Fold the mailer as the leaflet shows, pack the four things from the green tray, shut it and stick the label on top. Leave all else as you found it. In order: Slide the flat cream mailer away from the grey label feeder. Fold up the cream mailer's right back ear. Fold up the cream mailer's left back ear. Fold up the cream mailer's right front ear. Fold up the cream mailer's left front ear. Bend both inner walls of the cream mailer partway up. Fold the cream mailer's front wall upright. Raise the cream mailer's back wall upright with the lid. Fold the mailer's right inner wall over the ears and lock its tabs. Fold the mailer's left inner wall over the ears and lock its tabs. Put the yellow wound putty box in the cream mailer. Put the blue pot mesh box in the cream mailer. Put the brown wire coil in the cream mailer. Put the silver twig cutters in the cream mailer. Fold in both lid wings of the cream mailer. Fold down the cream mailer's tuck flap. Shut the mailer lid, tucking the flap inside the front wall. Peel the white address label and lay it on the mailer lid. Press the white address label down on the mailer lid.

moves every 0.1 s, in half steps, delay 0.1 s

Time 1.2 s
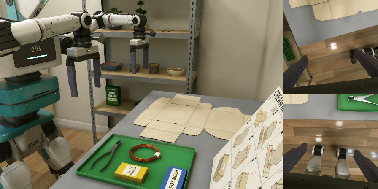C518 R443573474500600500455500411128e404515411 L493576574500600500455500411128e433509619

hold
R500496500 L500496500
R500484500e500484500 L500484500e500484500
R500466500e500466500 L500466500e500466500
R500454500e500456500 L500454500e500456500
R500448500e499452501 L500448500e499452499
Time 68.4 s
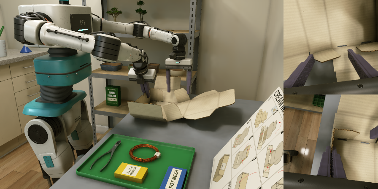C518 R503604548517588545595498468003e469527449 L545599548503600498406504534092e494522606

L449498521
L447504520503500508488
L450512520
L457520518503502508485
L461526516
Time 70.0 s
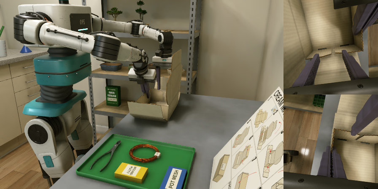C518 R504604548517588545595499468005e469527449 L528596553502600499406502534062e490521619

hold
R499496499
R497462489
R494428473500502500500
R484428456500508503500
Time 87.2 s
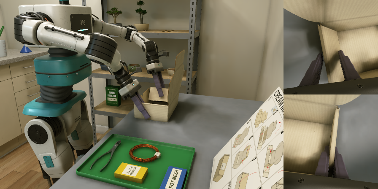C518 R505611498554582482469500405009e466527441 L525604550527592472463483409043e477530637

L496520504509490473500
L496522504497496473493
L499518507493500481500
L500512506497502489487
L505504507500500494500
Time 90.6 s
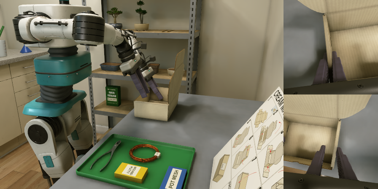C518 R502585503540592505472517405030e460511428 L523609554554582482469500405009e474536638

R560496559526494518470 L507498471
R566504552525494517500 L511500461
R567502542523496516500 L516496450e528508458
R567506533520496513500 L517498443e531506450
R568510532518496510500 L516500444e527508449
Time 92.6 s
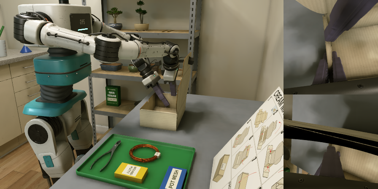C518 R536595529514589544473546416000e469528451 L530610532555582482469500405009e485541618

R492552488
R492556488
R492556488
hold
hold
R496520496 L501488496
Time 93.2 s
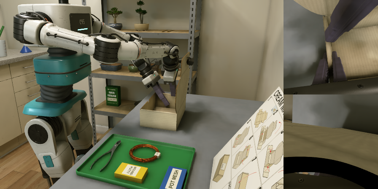C518 R536595529515588545473547416000e469529451 L530609532555582482469500405010e485541618

R499490501489498503500 L501480496500502500520
R500484503 L501480499
R497488506
hold
hold
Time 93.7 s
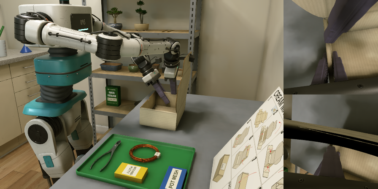C518 R536593530513590541473543414000e470526453 L530606532555581482468500405023e485539618

hold
R500496500 L497494503500502500500
R500470500e506480500 L485458508500514500500
R497448494499500501540e501464487 L474418514501526501516
R480460460499500501540 L473404518504532501500
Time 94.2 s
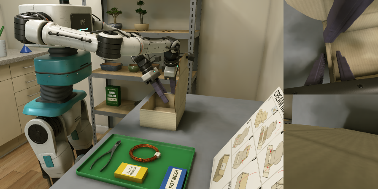C518 R536591530513590541473543414000e471524453 L529603533554582479464500407030e485537621

R462488423499500501540 L477412520504534501500
R455502403499500501540 L491434522504536501500e479444553
R454502405497500500540 L507456528504538501500
R454502407496500502540 L514470532503538503500
R454502405497500503525 L516474530501538501500
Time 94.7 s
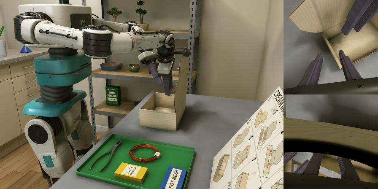C518 R528585513513591539472541413037e463521433 L524583538546583467439502421046e480522636

R455500403497498503500e447490428 L517472529503538500500
R454500405497498503500 L519470530506538500500
R454500407497500503500 L517472532504538501500
R456502406496500502500 L516472530503538500500
R456502406496500502500 L517474529503538500500
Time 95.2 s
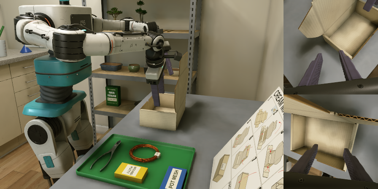C518 R514585485512592537472538412070e447520413 L529574547529584455413503451046e474517644

R454502405497500503500 L520474526504538501500
R458504403494500503500e434486459 L525474520504538501500
R462508401492500503500 L530476511504538498500
R464510400490500505500 L538478499504538498500
R467514400490500505500 L546480491504538501500
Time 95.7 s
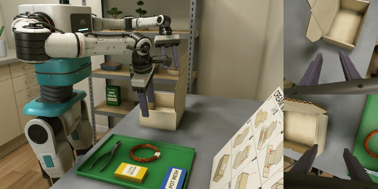C518 R503586458511594532471534410070e429518401 L536567553511586450401504484046e476515641

R472518397488500505500 L554480482504538501500
R475522396485500505500 L558482477504538498500
R478522405485500505500 L556484477504534498500
R484522413485502505500 L551486479504530498500
R487524410483502507500e494494497 L539490484501522499500
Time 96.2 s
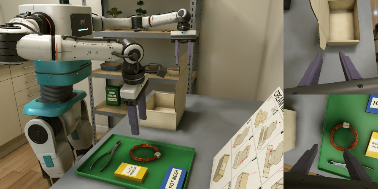C518 R495591431507597521470522407070e418518397 L550561549492587452402503520046e491513619

R487526402481500507500 L519496493501510499500
R485526397478500507500
R485528397478502507500
R489522420485502505500
R495510461492500503500
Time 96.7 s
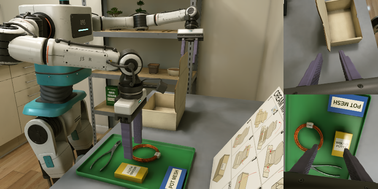C518 R491598404501600504468504405070e417518396 L554560546488588454405503530046e494511607

R500502492
hold
hold
hold
R499522499500502500496
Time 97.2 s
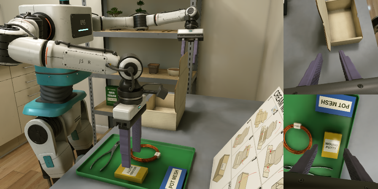C518 R491599399499600500468500405070e417518396 L555560547488588454405503530046e494511607

R499544499500504500500
R499548499500504500496
R500542497501502499497
R499536499
R500532500
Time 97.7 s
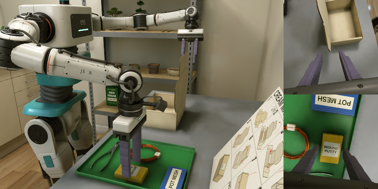C518 R490608399499600500466500406066e418521397 L555560546488588454405503530046e494511607

R500520500e509500502
hold
R501500501499500499500
R500500500500500500496
R500500500500500500500
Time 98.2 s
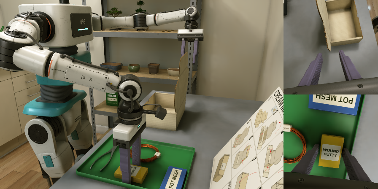C518 R490613399500600500466500406065e419522397 L555560547488588454405503530046e494511607

R500500500500500500496
hold
R500500500500500500496
hold
R500500500500500500496
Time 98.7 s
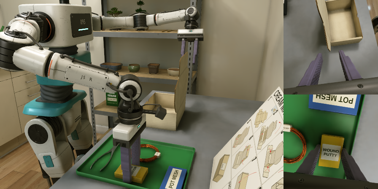C518 R490613399500600500466500406054e419522397 L555560547488588454405503530046e494511607

hold
R500496500500500500496
R500476500500500500505
R500454500
R500442500
R500446500
R501466499
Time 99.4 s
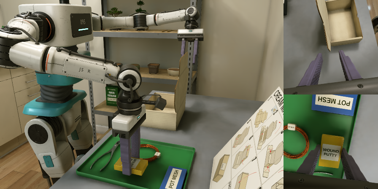C518 R490605399500600500466500406054e417519397 L555560547488588454405503530046e494511607

hold
R500500500
hold
R502496507
R506476538
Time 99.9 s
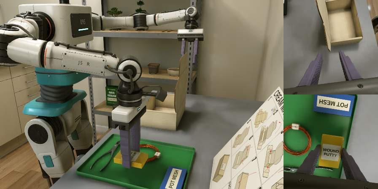C518 R490601398500600500466500406054e417518396 L555560546488588454405503530046e494511607

R511456575
R513454593500498500500
R513464598e530486508
R515474603501498501500
R515482605
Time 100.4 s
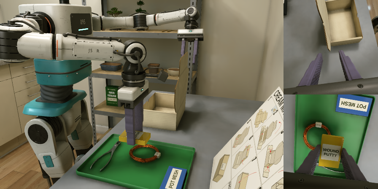C518 R493593415500600500467500406054e421516397 L555560547488588454405503530046e494511607

R517486604500498500500
R521488602
R525490604
R528492603503498500500e567496542
R532494602e568494548
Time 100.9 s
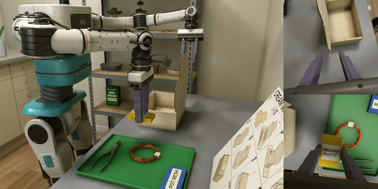C518 R498588446500600499468499405054e436516404 L555560546488588454405503530046e494511607

R536496600
R538498599500498500500
R542498597
R542498597
R542500597e558500579
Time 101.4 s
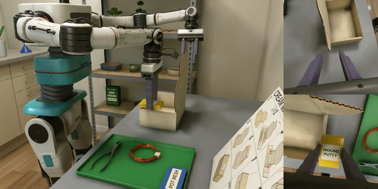C518 R507587471499600500470500405054e455516421 L555560547488588454405503530046e494510607

R543500598e551494581
R545498597
R543498596
R542502594
R534522582
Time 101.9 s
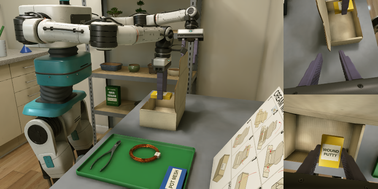C518 R520587500499600500470499405054e469516445 L555560547488588454405503530046e494511607

R527544562
R516566530
R506580508e497534516
R501580499
R499570499
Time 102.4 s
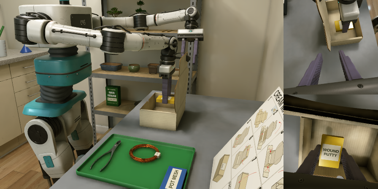C518 R526600514499600500470500405054e472523462 L555560547488588454405503530046e494511607

R499556499
R500538500500500500511
R501520499
R500506500
hold
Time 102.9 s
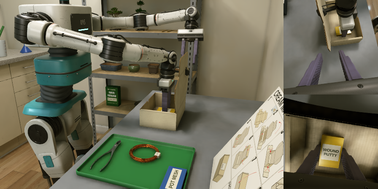C518 R526613514499600500470500405054e471530464 L555560547488588454405503530046e494511607

hold
hold
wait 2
R500454500
R500408500
R499390499e507440480
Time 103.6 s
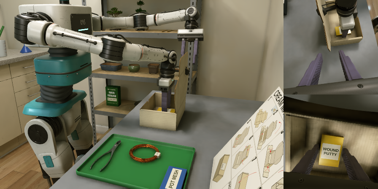C518 R526610514499600500470500405065e472528463 L555560547488588454405503530046e494511607

R495398490500498500510
R482428460500494500500
R468462425500490500500
R460486404500488500500
R457496402500486503500e464490403
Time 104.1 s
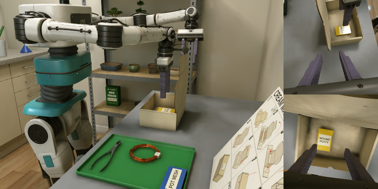C518 R522587505501600500474500403075e470517450 L555560547488588454405503530046e494511607

R454502402500486503500
R455502400499486501500
R457502399499486501500
R458502400500486503500
R461502400500484503500
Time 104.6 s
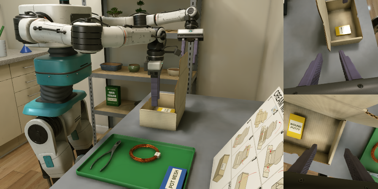C518 R511587481501600500486500401075e457516424 L555560547488588454405503530046e494511607

R465504398499480501500e437492438
R472508397499472501500 Le499494501
R481510396500464500500
R490512394500458500500
R499516394499452501500
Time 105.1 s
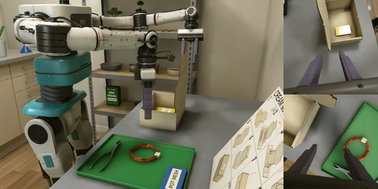C518 R502588450500600501510501401075e440515407 L555560547488588454405503530046e494510607

R508518396499446501500
R516520399499442499500
R521520403499440499500
R522522404499438499500
R524522405499438499500
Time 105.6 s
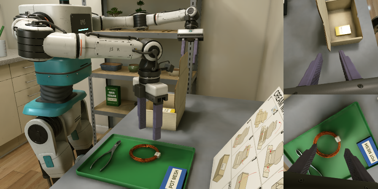C518 R504593422500600501557501418075e432517402 L555560546488588454405503530046e494510607

R524522405499438499500e515500508
R524522408499438499500e523504513
R524518414499442499500
R514512448499464499500
R505504483499486499500
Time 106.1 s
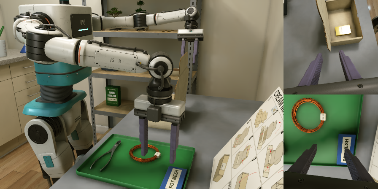C518 R510599396499600501592501462075e437520405 L555560547488588454405503530046e494510607

hold
hold
R499538499
R496572499
R494564500
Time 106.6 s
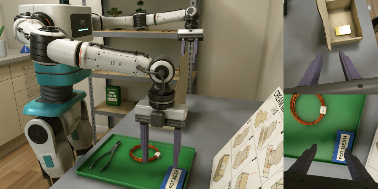C518 R511602394500600501595500468075e438521406 L555560547488588454405503530046e494510607

R497532500
R492512506
R483510509
R476510511500500503500
R474510511
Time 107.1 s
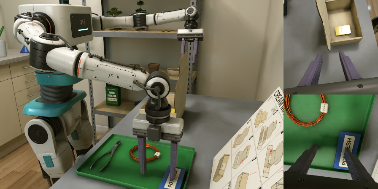C518 R509610395501600500595499468075e436525406 L554560547488588454405503530046e494510607

R472508510
R474504511
R481484507
R497462500e504478498
R539454487
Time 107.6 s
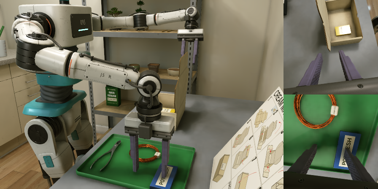C518 R503610397501600500595499468075e430523402 L555560546488588454405503530046e494510607

R571466478
R556484483
R522494493
hold
hold
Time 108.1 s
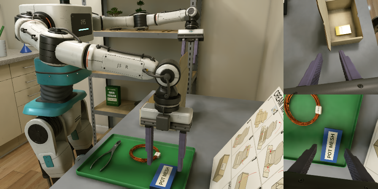C518 R514602394499600501595501468075e442521409 L555560547488588454405503530046e494510608

R499526501
R499550504
R499554504
R500544503
R499526501
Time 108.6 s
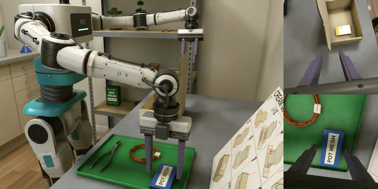C518 R514610394500600500595500468075e443525410 L555560546488588454405503530046e494510607

hold
hold
R500500500500500500496
hold
R500500500500500500496
hold
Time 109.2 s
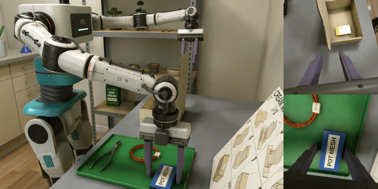C518 R514613394500600500595500468075e443527411 L555560547488588454405503530046e494510607

R500500500500500500496
hold
R500500500500500500496
hold
R500500500500500500496
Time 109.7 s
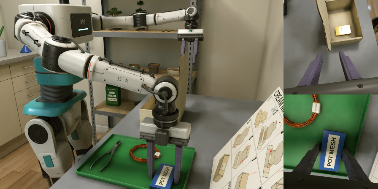C518 R514613394500600500595500468063e443527411 L555560547488588454405503530046e494510607

hold
R500500500500500500496
hold
R500500500500500500496
hold
R500496500500500500496
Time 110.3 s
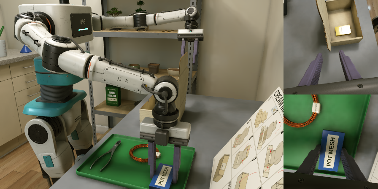C518 R514613394500600500595500468054e443527411 L555560547488588454405503530046e494510607

R500476500500500500505
R500454500
R500444500
R500446500
R499466499
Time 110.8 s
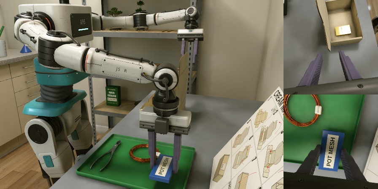C518 R514604394500600500595500468053e441523409 L555560547488588454405503530046e494510607

R500488500
Re503490500
hold
hold
R500500500
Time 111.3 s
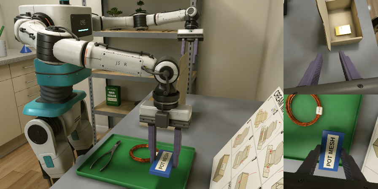C518 R514601394500600500595500468053e441520408 L555560547488588454405503530046e494510607

R499498504500504500500
R490480534500522500500
R482462565500542500500
R476460578501550501500
R476466581501552501500
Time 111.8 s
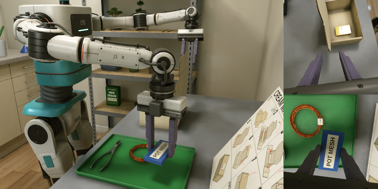C518 R511595404501600499586499448053e437518405 L555560547488588454405503530046e494510607

R476476581501552501500
R476484581501552501500
R476488581501552501500
R477488582501552501500
R480488585501552501500e507490504
